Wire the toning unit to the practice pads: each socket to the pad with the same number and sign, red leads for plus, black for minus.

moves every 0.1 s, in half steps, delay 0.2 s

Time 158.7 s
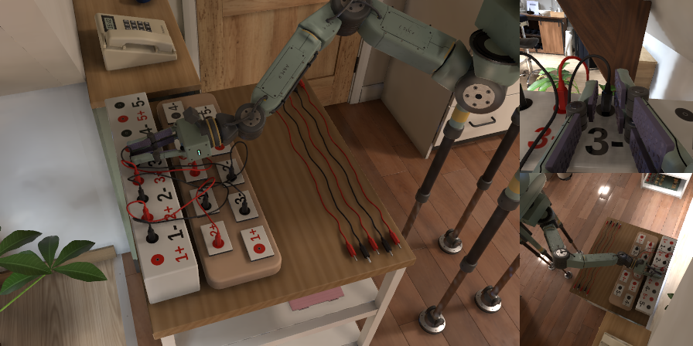C549 R445701437405511470469492595018e559663518

R594466490478534485500e505504513
R606472474477542480500e491502482
R606480465477542473500
R605488458478540467500e476502444
R603494457481538462500e472516438
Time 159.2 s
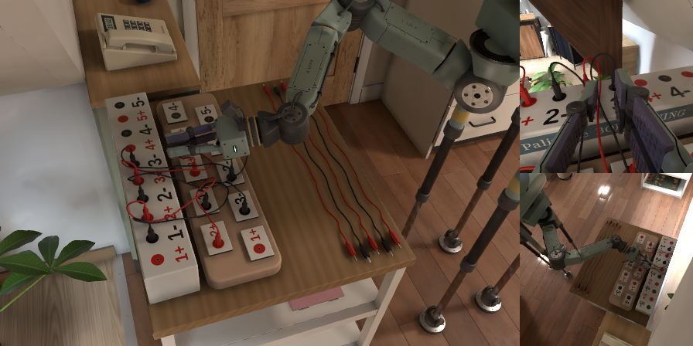C549 R467694434402520491492509599018e561662523

R598500459483532456500e476512435
R593502459484528455500e483496434
R588502461485526453500e489484435
R585504461483524452500e490492442
R583502462482522451500e490502446
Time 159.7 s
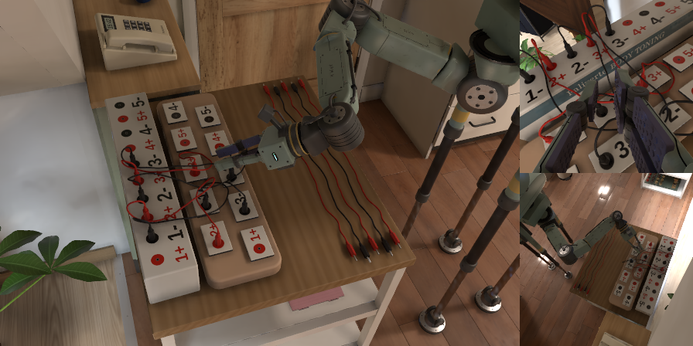C549 R493693424416553512527521594018e556662508

R582504464482522451500e496494454
R585504463482522451500e500484458
R585502463481524453500e500488462
R585502461480526455500e503486470
R588504461478528458500e502494474
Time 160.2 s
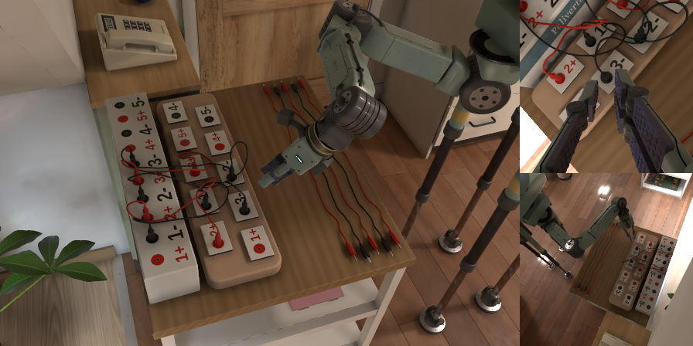C549 R515693414449585513553519583018e554659495

R593506459477532460500e498504477
R599508457476536462500e500498482
R600514455479538465500e500496487
R600518455481540471500e496508485
R589528459484540474500e493520488
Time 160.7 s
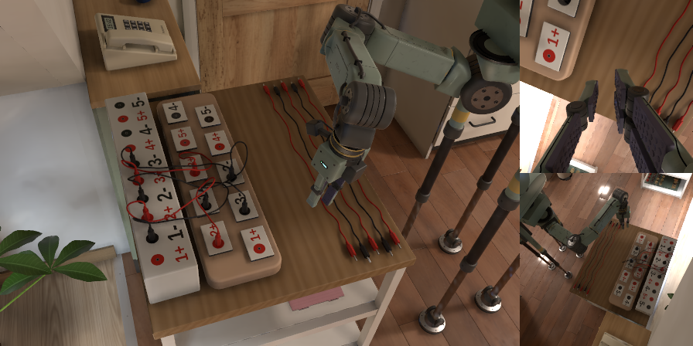C549 R539695404484599504579510560018e554658489

R576534463488538479500
R549534477492528485500
R526526488493516492500
R509516495495508496500
hold
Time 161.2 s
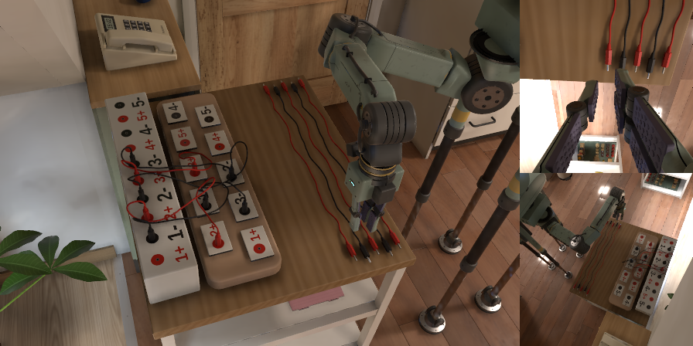C549 R558702395501600495594500533018e553661486

hold
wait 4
R498498499
hold
hold
hold
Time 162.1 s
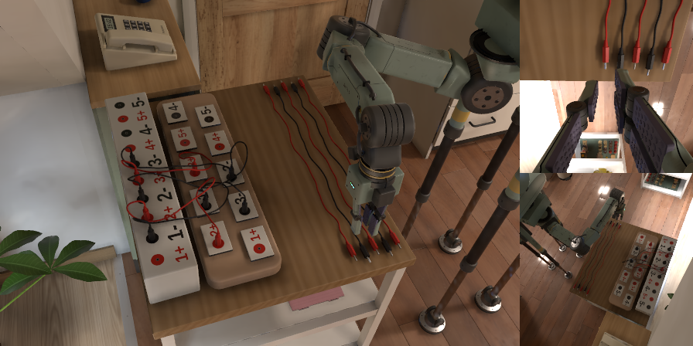C549 R558703395503600493595500531018e553663487

R497514507
R495528515
R492546521498502499500
R489558523e494530535
R490568522498500499500e494534535
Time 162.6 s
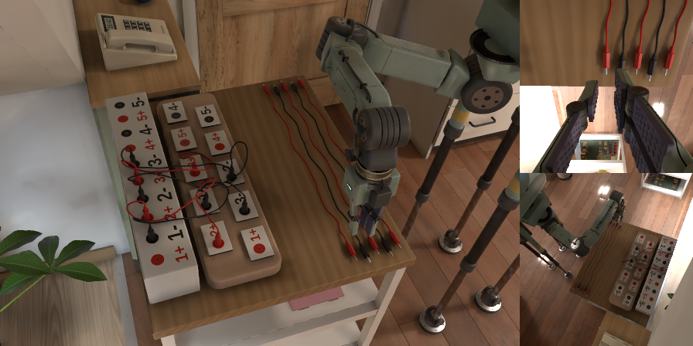C549 R557707397503600493595500531018e552665488

R492568516497500501500e495534529
R496562509497500501500e496532518
R498554504e497528512
R501540503e497520505
R500522500
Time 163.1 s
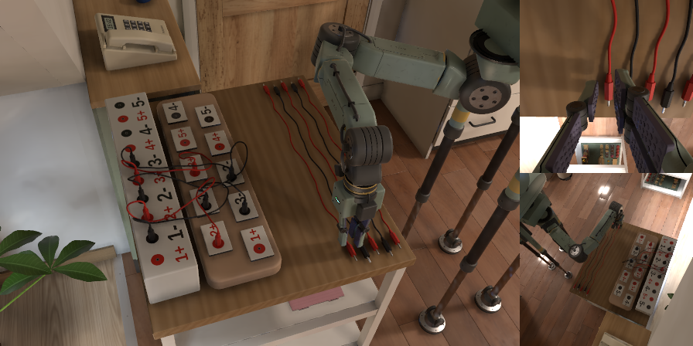C549 R555724401503600491595500531018e551673496

R500510500
hold
hold
R500506500500500500482
hold
hold
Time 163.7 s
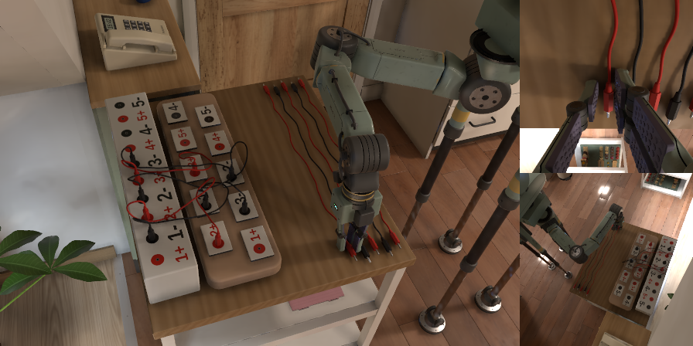C549 R555728401503600491595500531018e550676496

hold
hold
hold
hold
hold
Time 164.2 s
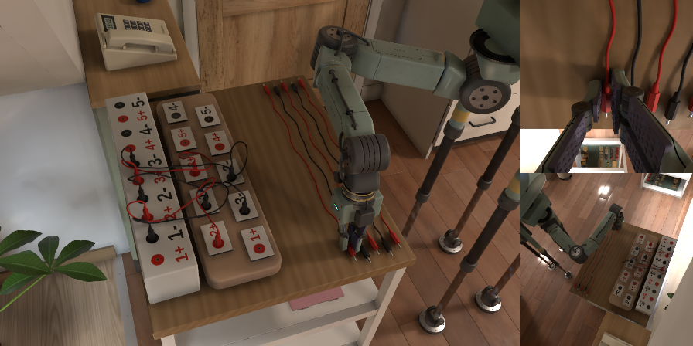C549 R556728401503600492595500531010e550676496

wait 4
R495496502501498503500
R492482507505494504500
R481456524510484512500
R464430547521472521500e513438506
R444422564527462531500e519424511
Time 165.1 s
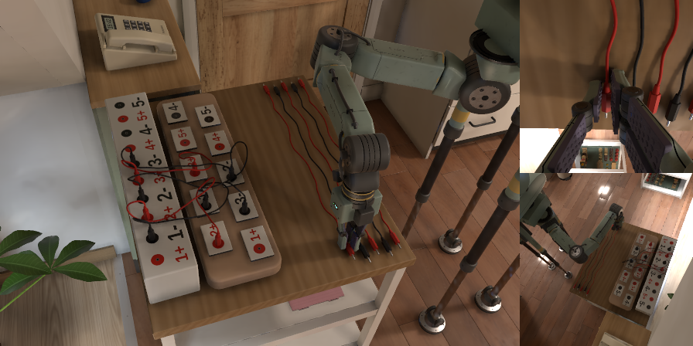C549 R555727402502600493594501533009e550675496

R432430571530460535500e522430524
R423442576529464536500e524442534
R420454577528466538500e525450541
R419460576527466540500e527456549
R416464577528468543500e529460554
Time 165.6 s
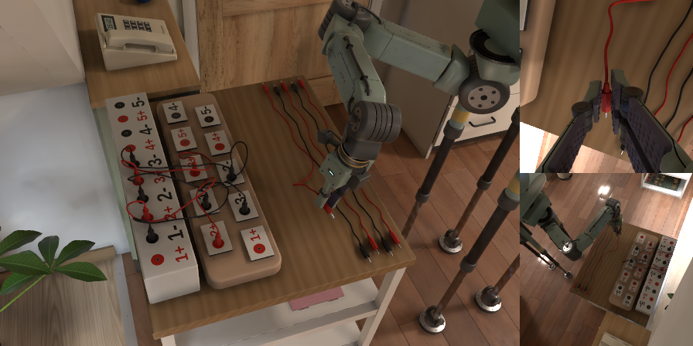C549 R540709418475596511578513561009e555659501

R415468574526470542500e532466558
R414472572526470544500e526490566
R414476572523468544500e523514576
R412478571521468544500e523532585
R408478571520466545500e529542592
